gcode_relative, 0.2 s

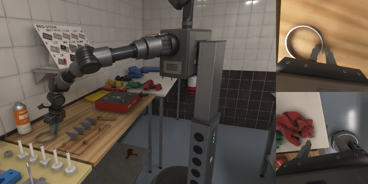R 403 -381 133, 16 -7 -98, -93 -34 -13, 76. L 500 696 17, 24 9 -97, 34 -94 0, 23. Camera -444 1059 513, 62 -73 -30, -77 -64 -2

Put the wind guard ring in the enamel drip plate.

T2 G91 G1 X0.0 Y0.0 Z0.0 A0.0 B0.0 C0.0 S0.4
